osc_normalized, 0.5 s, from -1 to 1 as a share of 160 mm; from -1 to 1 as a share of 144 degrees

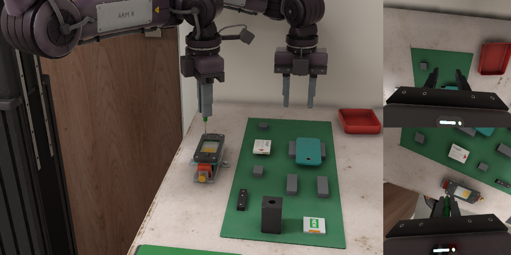R 284 72 99, 0 0 -100, 47 -88 0, 13. L 470 216 65, 0 0 -100, 100 1 0, 42. Base. Camera 464 -847 496, -20 88 -42, 98 21 -4

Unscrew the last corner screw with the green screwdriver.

[-0.001, 0.000, -0.012, 0.000, 0.000, 0.130, 0.99, 0.000, 0.000, 0.000, 0.000, 0.000, 0.000, 0.24, 0.000, 0.000, 0.000]
